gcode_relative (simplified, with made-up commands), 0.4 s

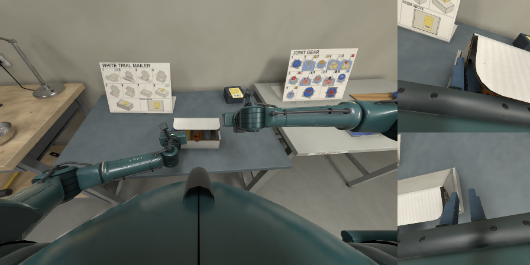R 506 -141 204, 69 1 -72, 2 -100 1, 19. L 548 113 123, 96 5 -27, 7 -100 5, 2. Base. Head 0 50. Camera 105 0 600, 64 0 -76, 0 -100 0

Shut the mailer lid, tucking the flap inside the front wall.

T1 G91 G1 X56.2 Y38.4 Z7.6 A-0.1 B15.9 C0.1 S18.5
T2 G91 G1 X0.0 Y0.0 Z0.0 A0.0 B0.0 C0.0 S4.1
